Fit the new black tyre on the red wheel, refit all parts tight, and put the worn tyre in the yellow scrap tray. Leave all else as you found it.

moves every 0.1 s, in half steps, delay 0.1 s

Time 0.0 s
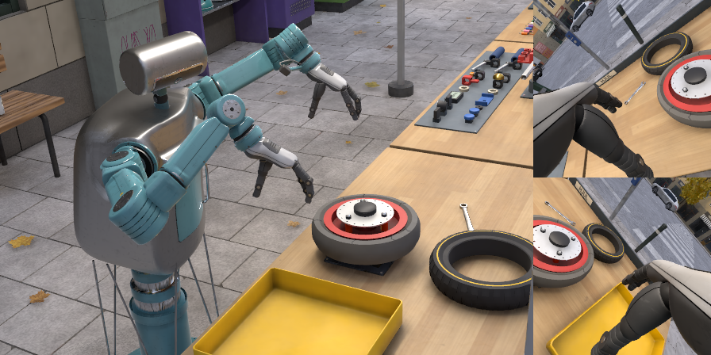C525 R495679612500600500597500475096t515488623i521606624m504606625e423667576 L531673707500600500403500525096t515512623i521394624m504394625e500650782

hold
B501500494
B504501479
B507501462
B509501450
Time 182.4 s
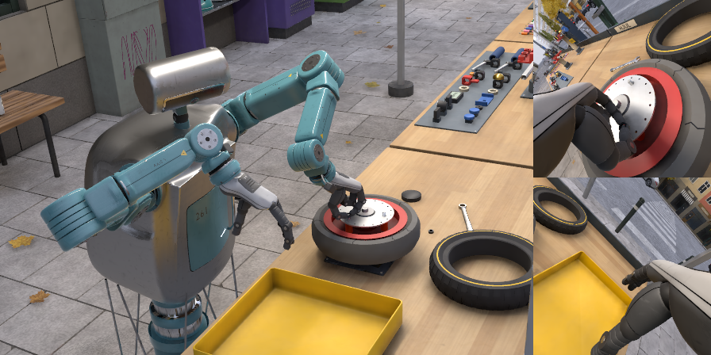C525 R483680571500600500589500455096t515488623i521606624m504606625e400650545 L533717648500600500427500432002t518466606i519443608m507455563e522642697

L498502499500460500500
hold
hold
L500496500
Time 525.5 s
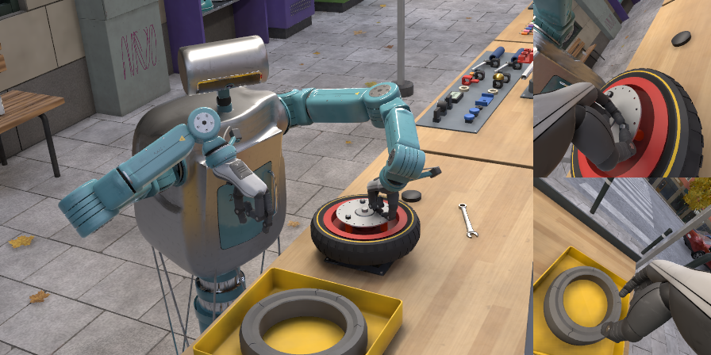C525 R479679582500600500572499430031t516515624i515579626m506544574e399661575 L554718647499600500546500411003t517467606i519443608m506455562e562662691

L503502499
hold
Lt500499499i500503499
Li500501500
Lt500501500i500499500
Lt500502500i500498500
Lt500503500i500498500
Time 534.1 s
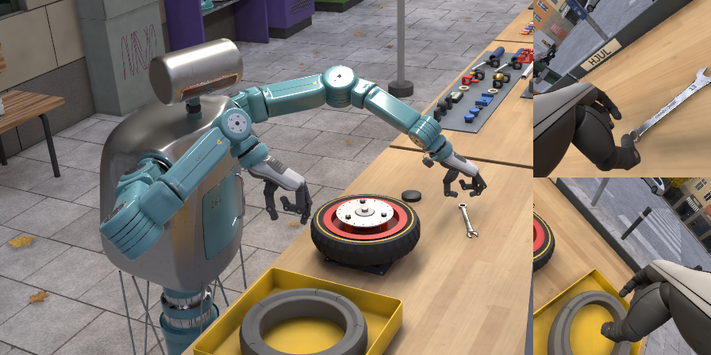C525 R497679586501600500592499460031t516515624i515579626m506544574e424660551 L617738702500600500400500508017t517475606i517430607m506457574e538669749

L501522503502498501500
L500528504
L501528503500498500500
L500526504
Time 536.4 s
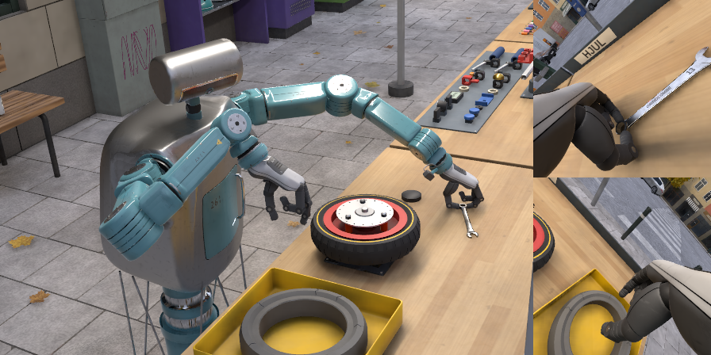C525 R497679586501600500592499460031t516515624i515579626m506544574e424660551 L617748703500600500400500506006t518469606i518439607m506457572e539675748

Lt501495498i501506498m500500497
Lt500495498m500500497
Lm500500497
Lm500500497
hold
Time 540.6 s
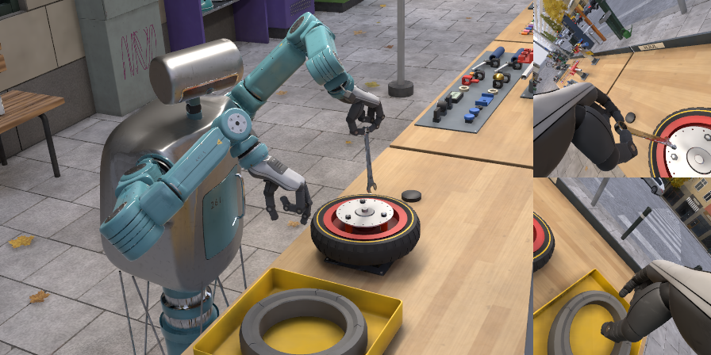C525 R497679586500600500592499460031t516515624i515579626m506544574e424660551 L547672669500600500418500443006t517468606i518439608m506455563e518624727

L505502491
L512506479500502500500
L520510463500504500500
L526512453
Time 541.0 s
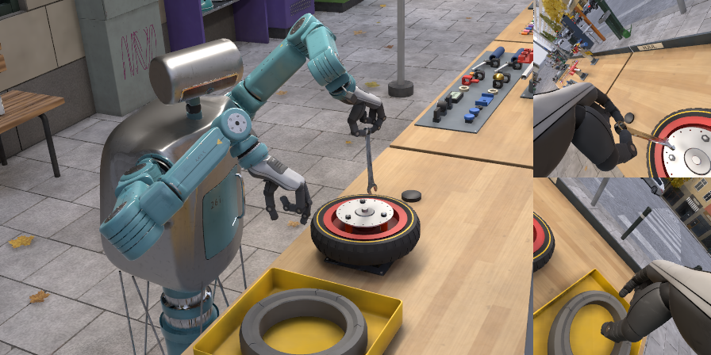C525 R497679586500600500592499460031t516515624i515579626m506544574e424660551 L549673666500600500417500444007t517468606i518439608m506455563e519625723

L527514451500504500500e499514452
L524516456e497512455
L515520474
L503522490
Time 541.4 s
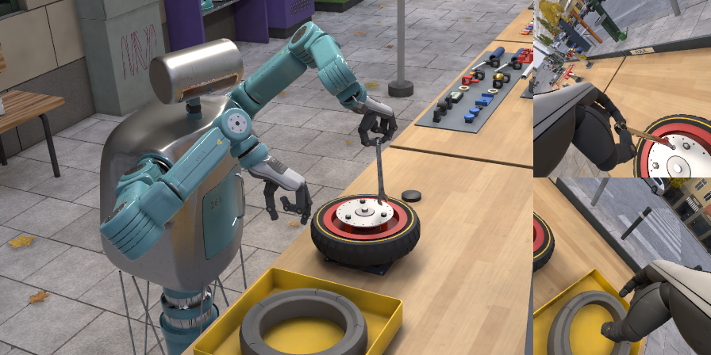C525 R497679586501600500592499460031t516515624i515579626m506544574e424660551 L554676657499600501416500446007t517468606i518439608m506455563e519629714

L493518512
L483510527
L476504535
L475506537
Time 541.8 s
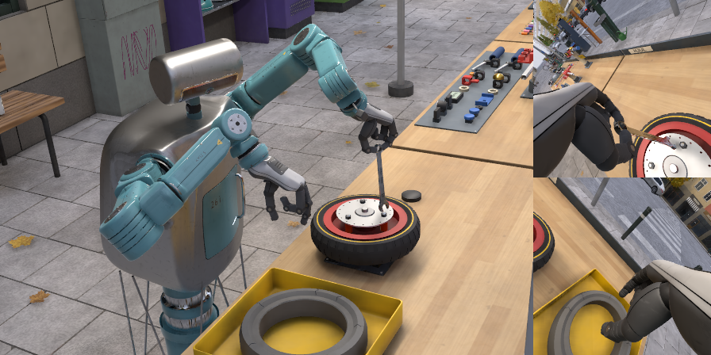C525 R497679586500600500592499460031t516515624i515579626m506544574e424660551 L551679661500600500416500446007t517468606i518439608m506455563e520628719

L477508538
L476510539
L468516549500500500500
L461526558e500494555
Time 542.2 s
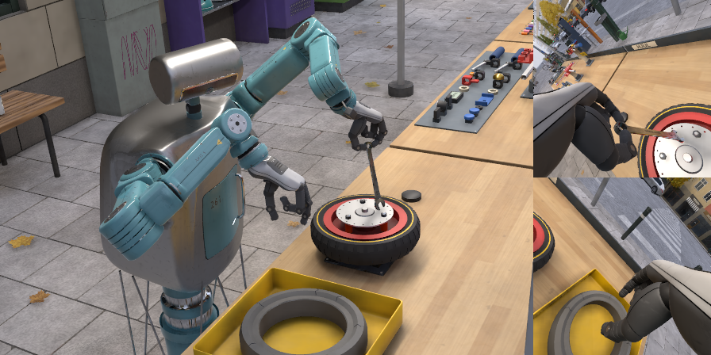C525 R497679586500600500592500460031t516515624i515579626m506544574e424660551 L547681668500600500416500446007t517468606i518439608m506455563e521627728

L458540564e499496556
L458552564
L462562561
L466568554
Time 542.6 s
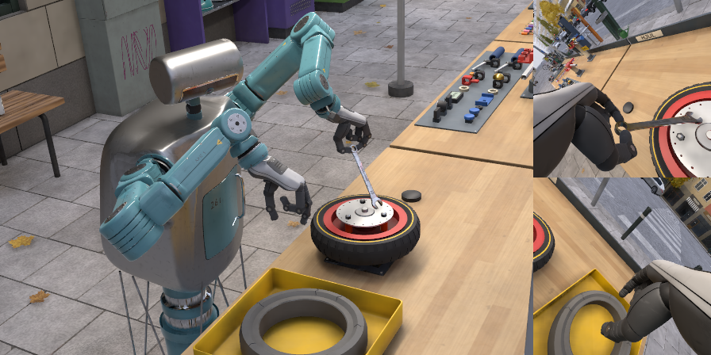C525 R497679586501600500592499460031t516515624i515579626m506544574e424661551 L538691681501600499416500446007t517468607i518439608m506455563e522627740

L471570544
L478568531
L486560522
L492548514
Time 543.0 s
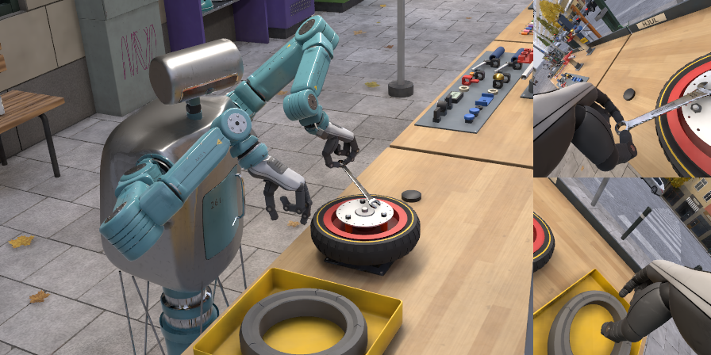C525 R497679586501600500592499460031t516515624i515579626m506544574e424661551 L532705690500600500416500446007t517468607i518439608m506455563e525632742

L494542511
L493540508e509512489
L497534505
L498526504
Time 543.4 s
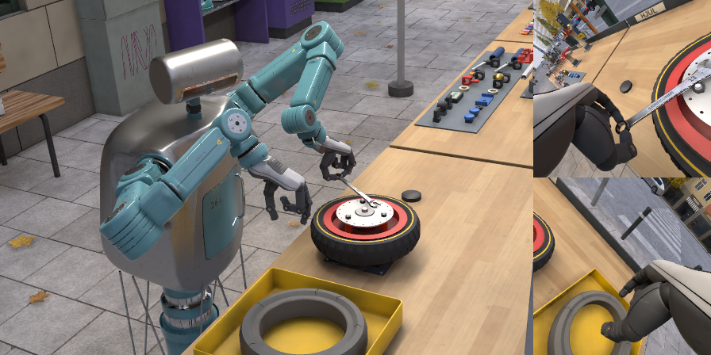C525 R497679586500600500592499460031t516515624i515579626m506544574e425661551 L531715692500600500416500446007t517468607i518439607m506455563e528635741

L499514502
hold
L500500500
hold
L501500498
L508500490
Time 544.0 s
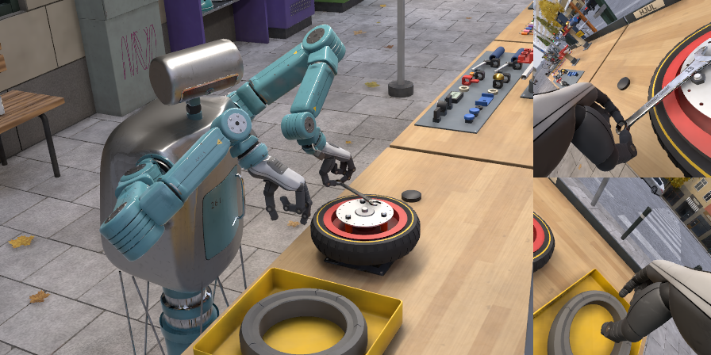C525 R497679586501600500592499460031t516515624i515579626m506544574e425661551 L531717693500600500416500446006t517468606i518439607m506455563e528636740

L518500480
L524500472
L526500469
L520504477
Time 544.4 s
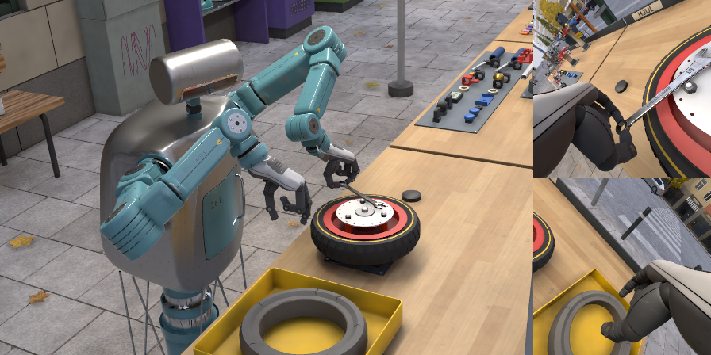C525 R497679586500600500592499460031t516515624i515579626m506544574e425661551 L535717688500600500416500446006t517468606i518439607m506455563e529637736

L512508486
L506506494
hold
L500500500
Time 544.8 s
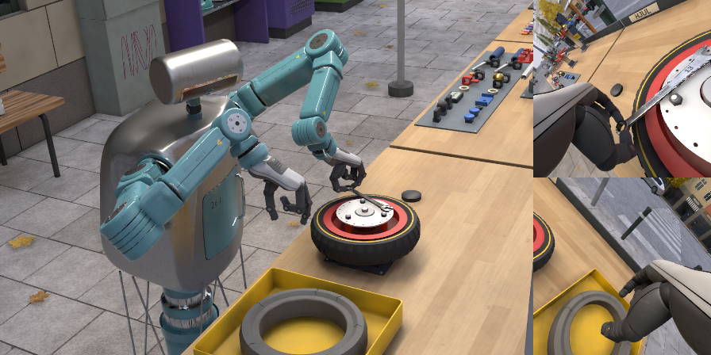C525 R497679586501600500592499460031t516515624i515579626m506544574e425661551 L537718685500600500416500446006t517468606i518439607m506455563e530638735

hold
Lt500497499i501505498
Lt500499499i500502499
Lt500501500i500499500
Lt500502500i500499500
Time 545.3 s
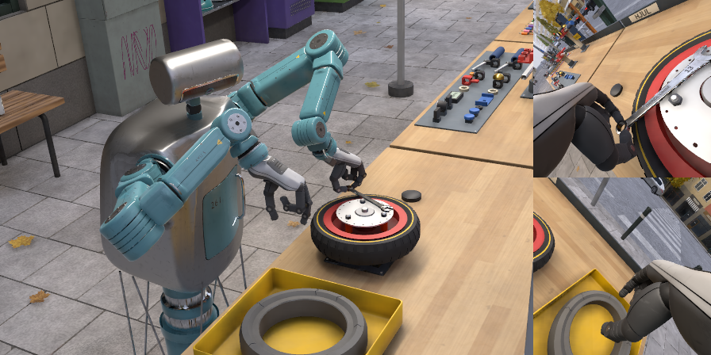C525 R497679586500600500592499460031t516515624i515579626m506544574e424661551 L537718685500600500416500446007t517469607i518438608m506455563e530638735

Lt500502500i500498500
Lt500503500i500498500
Lt499505500i499494500m500501502
Lt500504500m500501505
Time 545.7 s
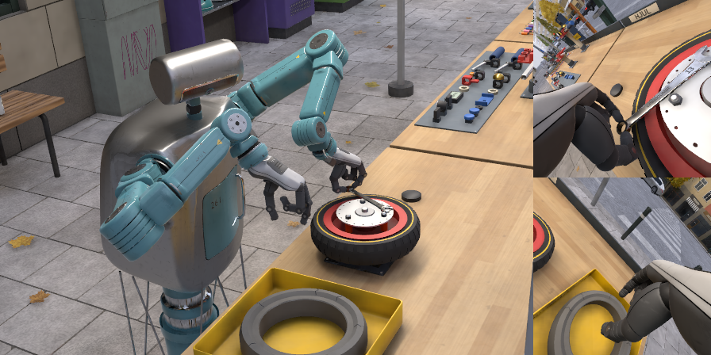C525 R497679586500600500592499460031t516515624i515579626m506544574e424661551 L537718685500600500416500446013t517473607i518435608m506455563e530638735

Lm500500506
Lm500500506
Lm500500505
Lm500501505
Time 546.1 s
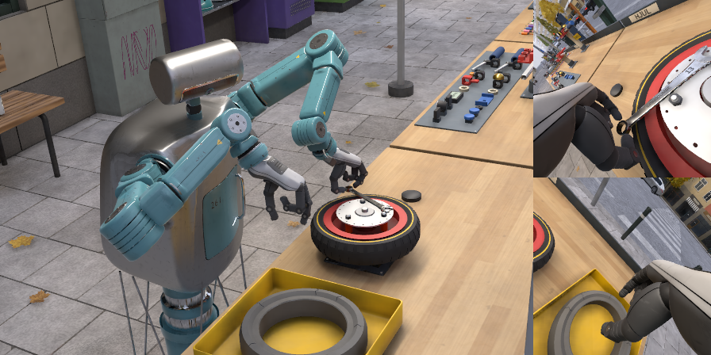C525 R497679586500600500592499460031t516515624i515579626m506544574e424661551 L537718685500600500416500446016t517475607i517432608m506456571e530638735

hold
hold
L500504500
L501506503
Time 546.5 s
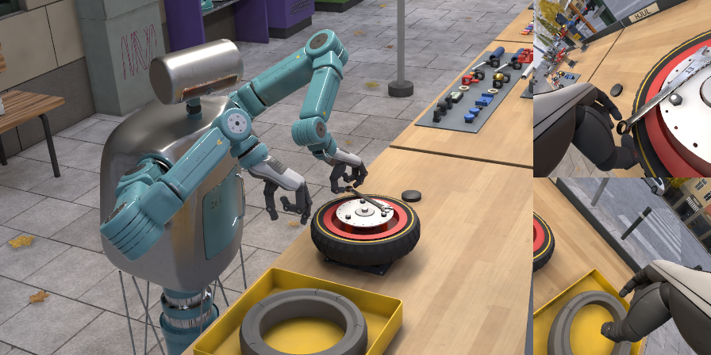C525 R497679586501600500592499460031t516515624i515579626m506544574e424661551 L537719685500600500416500446016t517475607i517431608m506456574e530639735

L501506503
L501506503
hold
hold
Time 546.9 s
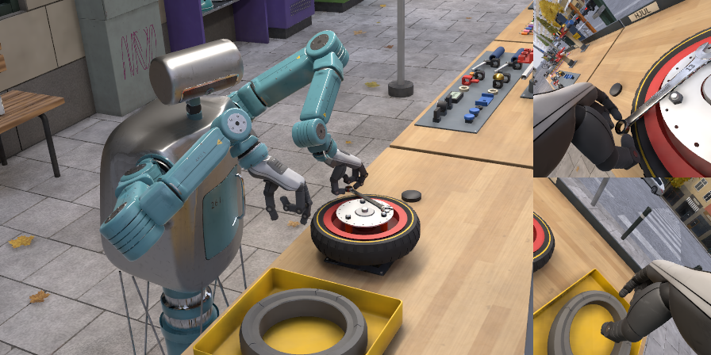C525 R497679586500600500592499460031t516515624i515579626m506544574e424661551 L537720686500600500416500446016t517475607i517431608m506456574e530639735

hold
Lt501495500i501505500
hold
Li501505500
Lt500498500i500505500
Li500505500
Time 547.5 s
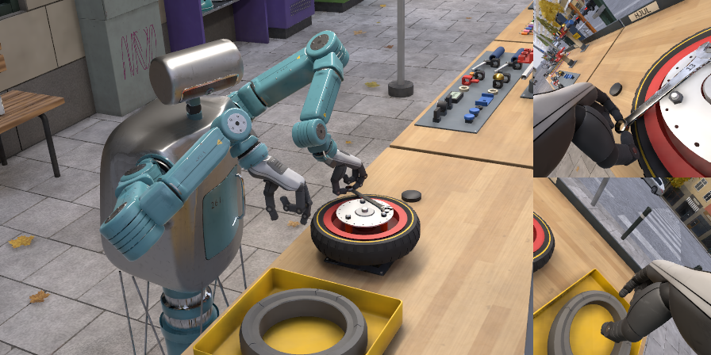C525 R497679586500600500592499460031t516515624i515579626m506544574e424661551 L537720686500600500416500446009t518470607i518437608m506456574e530639735

Lt500498500i501505500
Lt500501499i500501499
Lt500498498i500502498m500500498
Lt500496497i500504497m500500497
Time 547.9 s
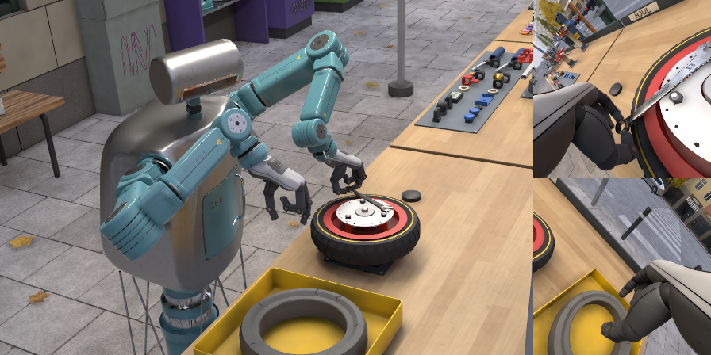C525 R497679586500600500592499460031t516515624i515579626m506544574e424661551 L537720686500600500416500446008t518471607i518439608m506456574e530639735

L500500500500502500500i501504498m500500497
Lt500495498i501506498m500500497
Lm500500497
Lt500496499m500500497
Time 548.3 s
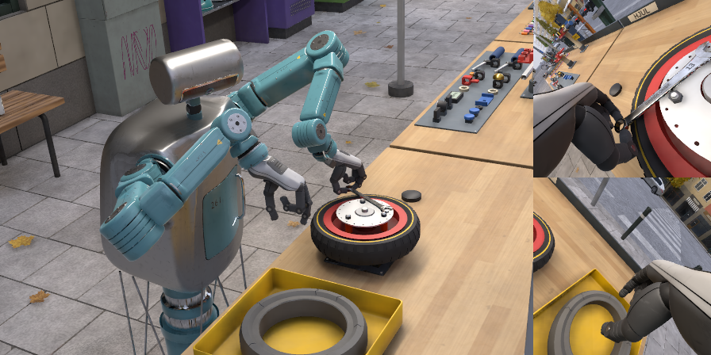C525 R497679586500600500592499460031t516515624i515579626m506544574e424661551 L537720686500600500415500447005t518468606i518439608m506456570e530639735

Lm500500497
hold
L497500505m500500497
L492498514
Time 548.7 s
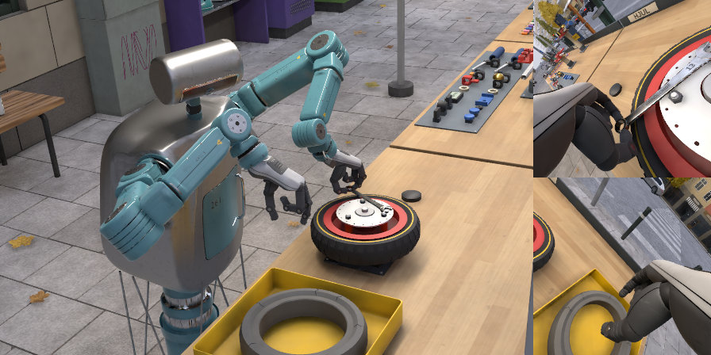C525 R497679586500600500592499460031t516515624i515579626m506544574e424661551 L537720686500600500415500447005t518468606i518439608m506456567e530639735

L492496523500502500500m500500497
L496496532500510500500
L511496534500520500500e493496551
L529498525500528500500m500499499
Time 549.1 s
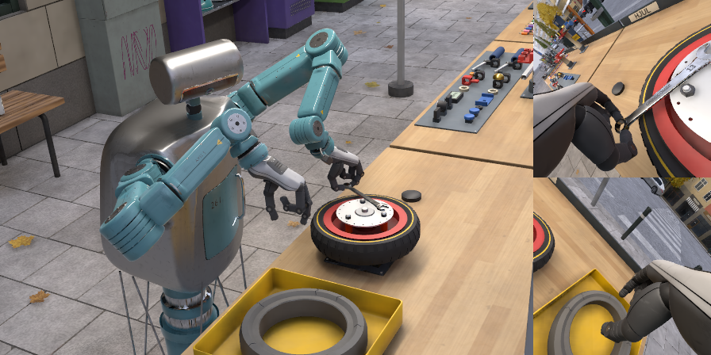C525 R497679586501600500592499460031t516515624i515579626m506544574e424661551 L536719691500600500413500451005t518468606i518439608m506456563e529638743

L542498519500534500500
L545500518500538500500
L545500513500538500500e498536570
L547500506500536500500e499540559
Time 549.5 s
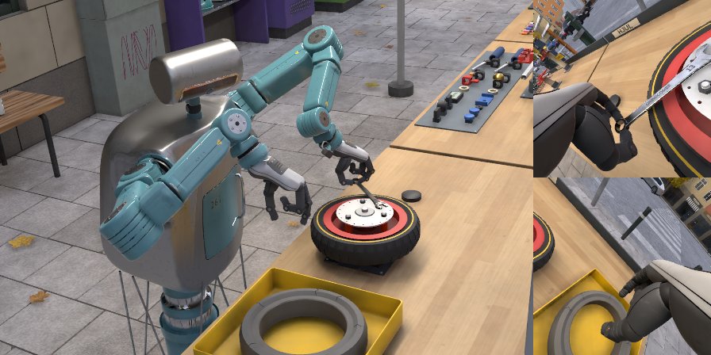C525 R497679586500600500592499460031t516515624i515579626m506544574e424660551 L545719696500600500403500475006t518468606i518439608m506455563e528643758

L550500496500536500500
L551500487500538500500
L548500483500538500500
L548500483498536499500e502530522
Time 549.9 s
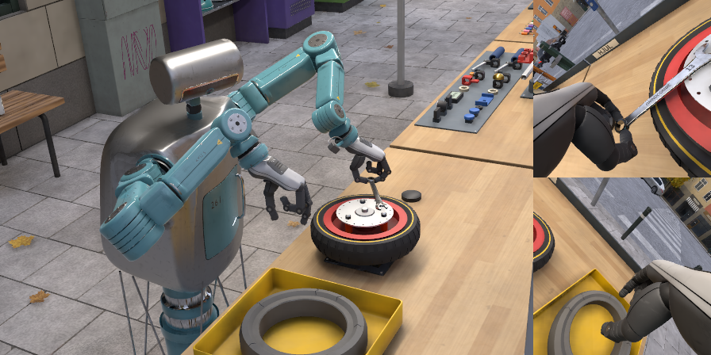C525 R497679586501600500592499460031t516515624i515579626m506544574e424661551 L555719694499600500400499502006t518468606i518439608m506455563e528648765

L543500487498530499500e503530520
L532500492500522500500
L519498495499514497500
hold
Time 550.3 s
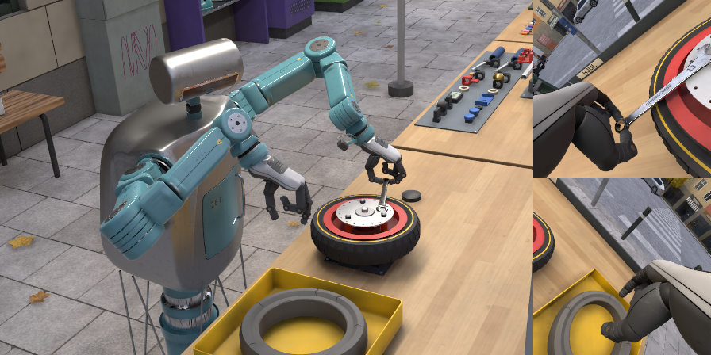C525 R497679586501600500592499460031t516515624i515579626m506544574e424660551 L564719692499600500402499522006t518468606i518439608m506455563e529652768

hold
hold
L496500495
L493500492
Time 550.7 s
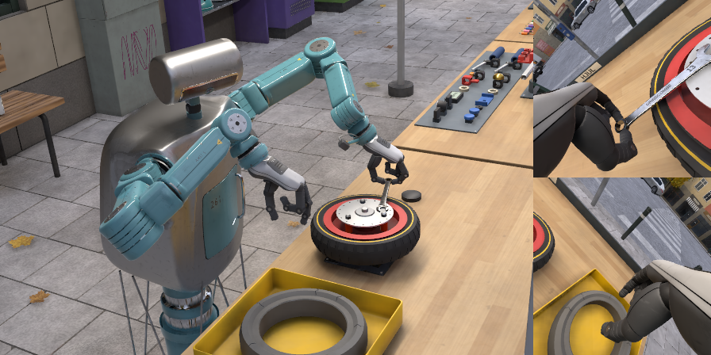C525 R497679586500600500592499460031t516515624i515579626m506544574e424660551 L564719691500600500403500523006t518468606i518439608m506455563e529652768

L494500490
L499500490
hold
hold
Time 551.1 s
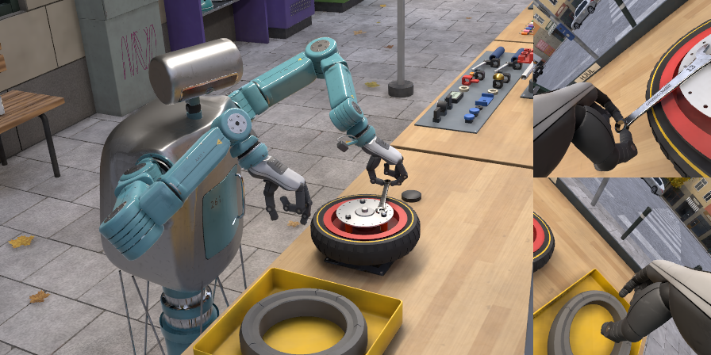C525 R497679586500600500592499460031t516515624i515579626m506544574e424660551 L563719689500600500403500523006t518468606i518439608m506455563e529652766

L500500500
hold
Re505508498 L499500497e501506498
L499500493502498501500e505506491
L500500488e505498487
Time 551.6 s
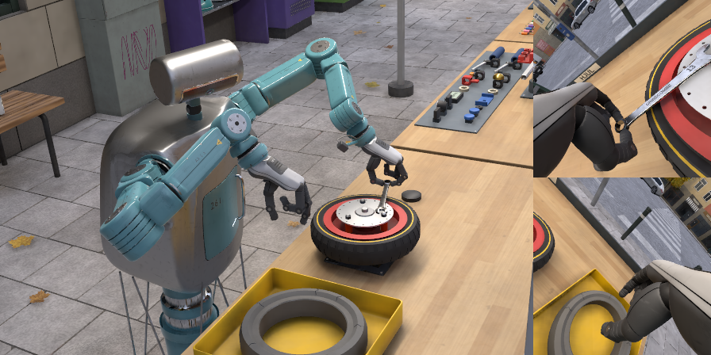C525 R497679586500600500592500460031t516515624i515579626m506544574e425662551 L563720689500600500402500522006t518468606i518439608m506455563e530653765

L501496487500498500500e505496487
L500498488e505498487
Le503498490
hold
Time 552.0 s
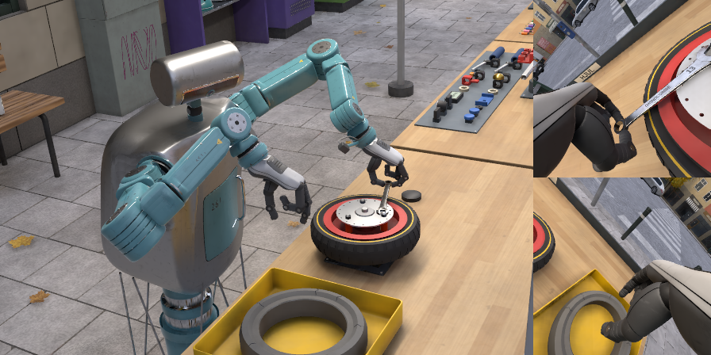C525 R498679586500600500592500460031t516515624i515579626m506544574e425661551 L564719687500600501402500521006t516468606i518439608m506455563e530652763

hold
hold
L498500499
L500500504
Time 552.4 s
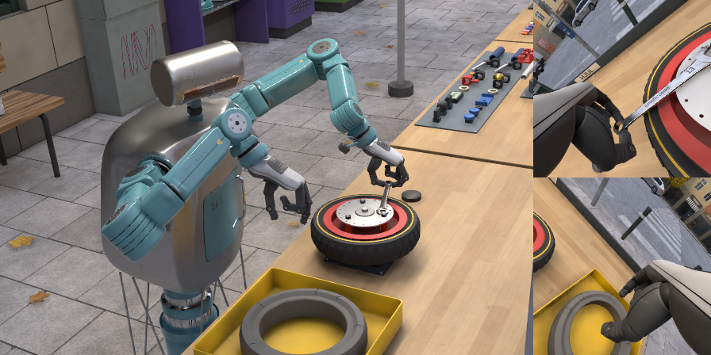C525 R497679586500600500592499460031t516515624i515579626m506544574e425661551 L563719687500600500402500521006t517468606i518439608m506455563e530652763

hold
L499500502
hold
hold
L497500501500498500500
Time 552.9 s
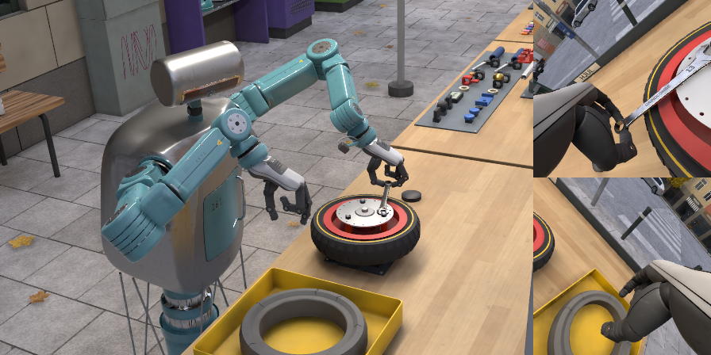C525 R497679586500600500592499460031t516515624i515579626m506544574e425661551 L563719688500600500402500521006t517468606i518439608m506455563e530653764

L493500501500496500500
L493500496500496500500
L498500492
hold
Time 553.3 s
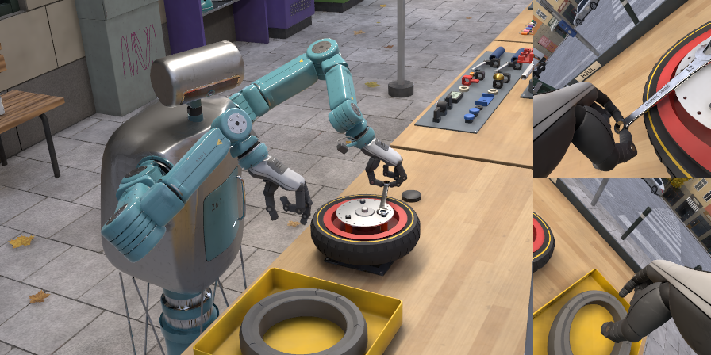C525 R497679586500600500592499460031t516515624i515579626m506544574e425661551 L562719687500600500402500519006t517468606i518439608m506455563e531652763

hold
hold
L500500496
L500500491
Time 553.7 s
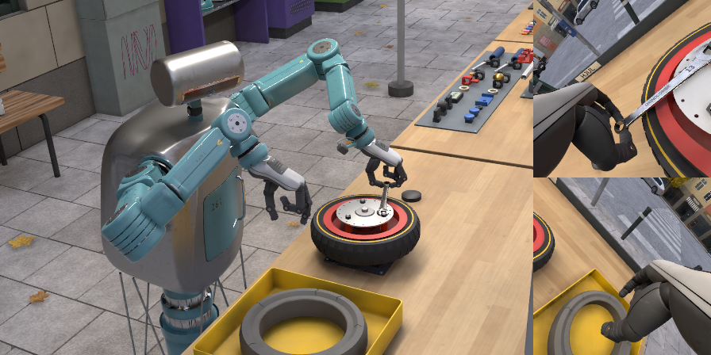C525 R497679586500600500592499460031t516515624i515579626m506544574e425661551 L562719687500600500402500519006t517468606i518439608m506455563e531652762

L500500491
L501500494
L506500497500504500500
L513500498500510500500
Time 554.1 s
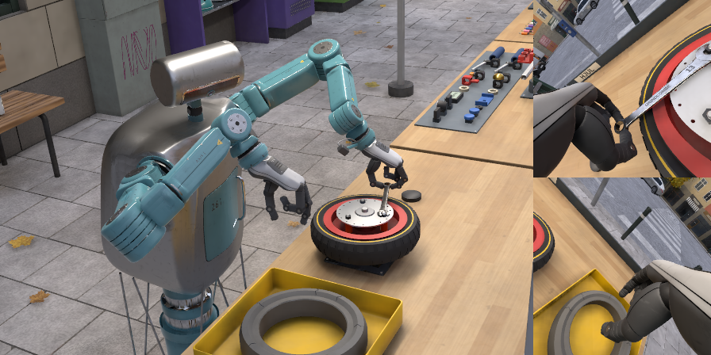C525 R497679586500600500592499460031t516515624i515579626m506544574e425661551 L563719685500600500402500520006t517468606i518439608m506455563e531652761

L523500495500516500500
L530500491500522500500
L537500486499530502500
L544498483497534501500
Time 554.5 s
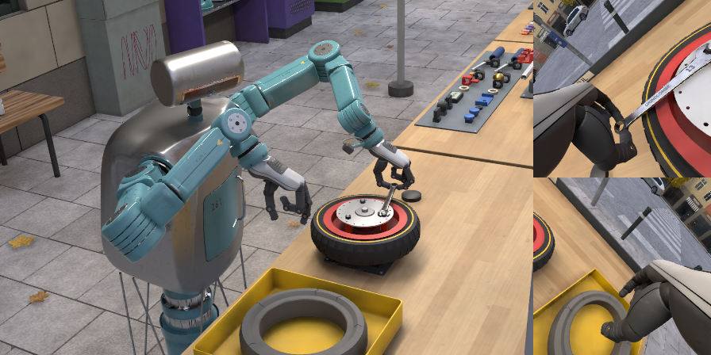C525 R497679586501600500592499460031t516515624i515579626m506544574e425661551 L569719683499600501407499536006t517468607i518440608m506455563e531654762

L545498477498536499500e505504491
L543500476499536497500
L539498476499532497500
L530500478500528500500
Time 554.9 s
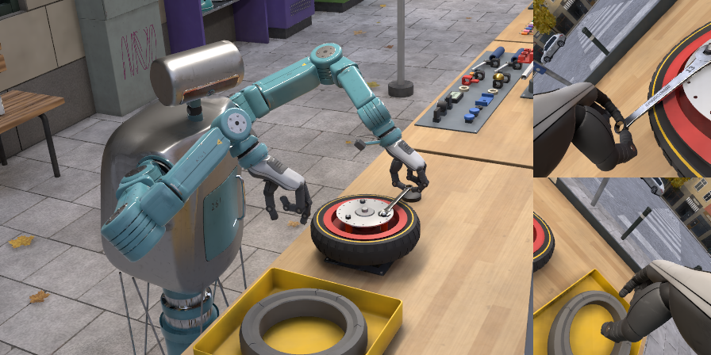C525 R497679586501600500592499460031t516515624i515579626m506544574e425661551 L578719678500600500419500558006t517469607i518440608m506455563e533656760

L523500483500520500500
L516500488500512500500
L508500493500506500500
hold
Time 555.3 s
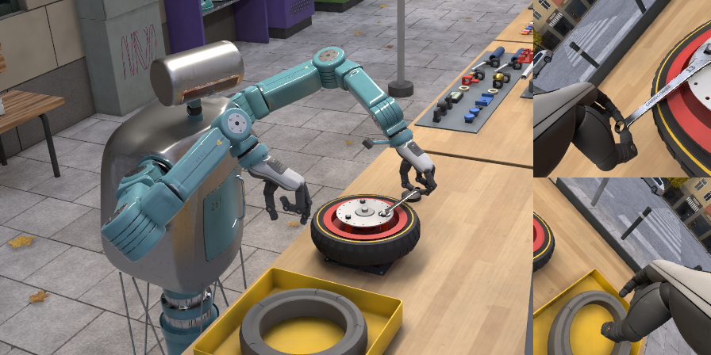C525 R497679586501600500592499460031t516515624i515579626m506544574e425661551 L581719676500600500426500567006t518469607i518440608m506455563e534657758

hold
hold
L507500492500506500500
L514500487500514500500
L511500488
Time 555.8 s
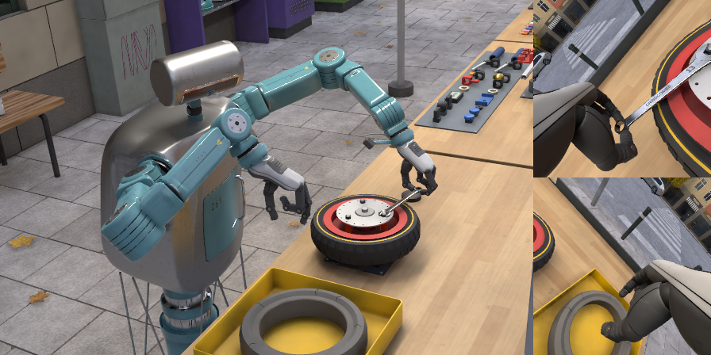C525 R497679586501600500592499460031t516515624i515579626m506544574e425661551 L582719675500600500428501570006t518469607i518440608m506455563e535658757

hold
hold
L508500493500508500500
L515500485502514501500
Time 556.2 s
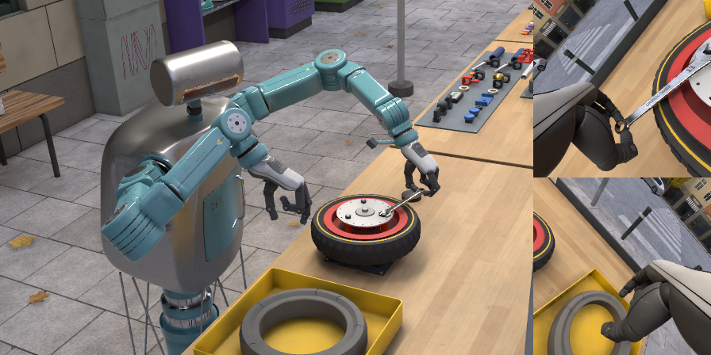C525 R497679586501600500592499460031t516515624i515579626m506544574e425661551 L583719674500600500431501572006t518469607i518440608m506455563e535659756

L512500486500510500500
L508498490500504500500t500494496
hold
L507500492
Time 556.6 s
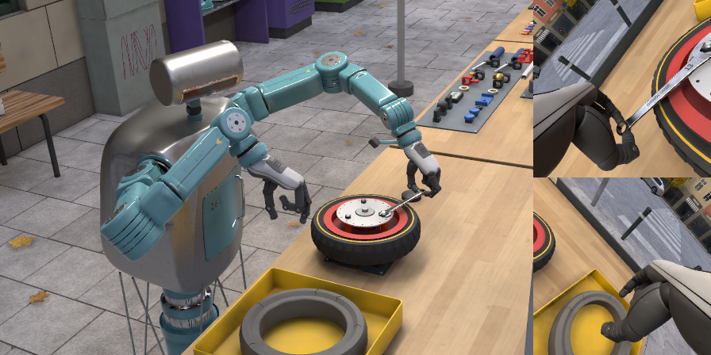C525 R497679587501600500592499460031t516515624i515579626m506544574e425661551 L584719673500600500436500577007t520471608i518442607m506455563e536660755

L506500494500498500500
L500498500500492500500
L493498505500486500500e494482506
L492500507500486500500
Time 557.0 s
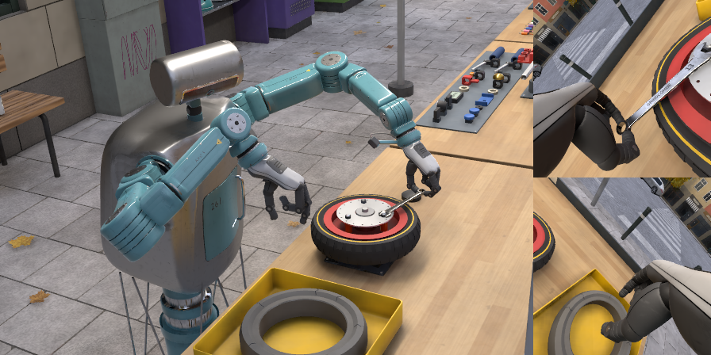C525 R497679586500600500592499460031t516515624i515579626m506544574e425661551 L583719673500600499432501574006t519470608i518441607m506455563e535658756

L492500507502488501500
hold
L496500503
hold
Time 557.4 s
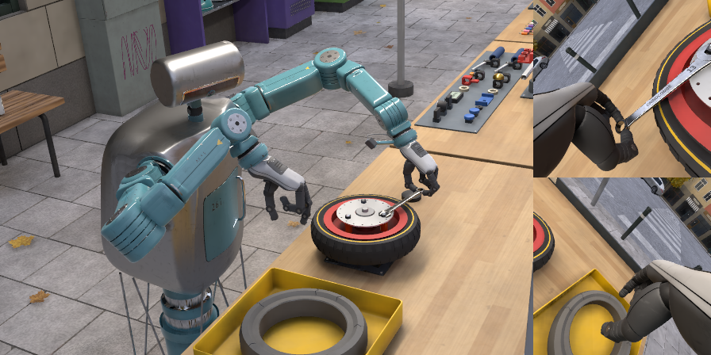C525 R497679586500600500592499460031t516515624i515579626m506544574e425661551 L582719674500600500429500570006t519469607i518440608m506455563e535657756

hold
L502500508
L507500516
L512496520
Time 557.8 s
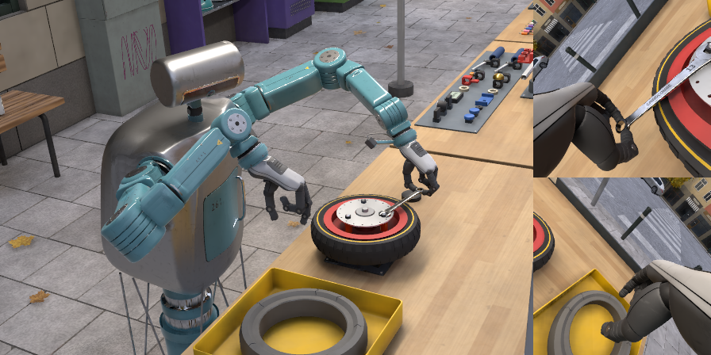C525 R497679586501600500592499460031t516515624i515579626m506544574e425661551 L583719676500600500429500570006t519469607i518440608m506455563e534658757

L512490520
L505472512t500497498i501506497
L497454501
L490434490
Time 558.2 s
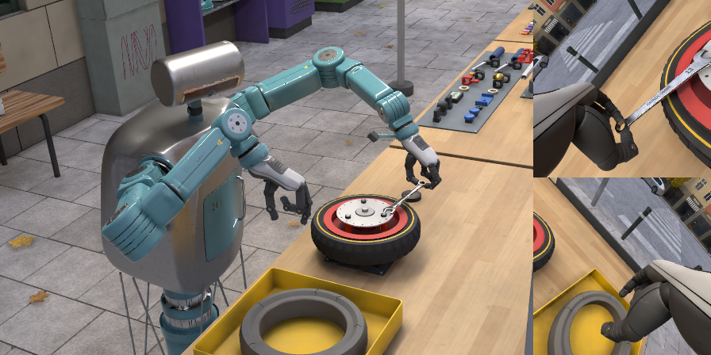C525 R497679586500600500592499460031t516515624i515579626m506544574e425661551 L584713679500600500428500570006t519469607i518440608m506455563e533656760

L483422481e490460490
L474416472
L467416466
L460424457
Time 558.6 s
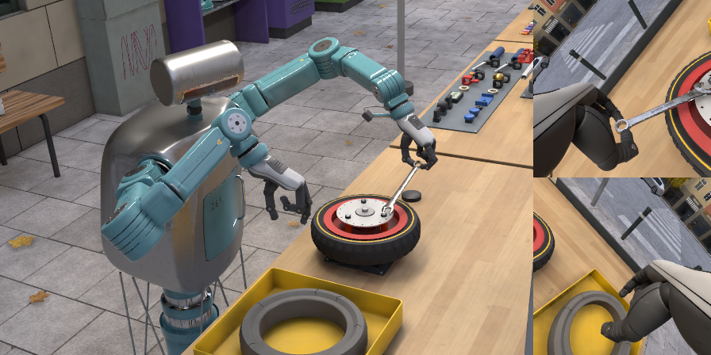C525 R497679586501600500592499460031t516515624i515579626m506544574e425661551 L579696673500600500429500570006t519469607i518440608m506455563e531648756

L457432453
L460440457e488462468
L468442466e488466473
L481442480e489474483
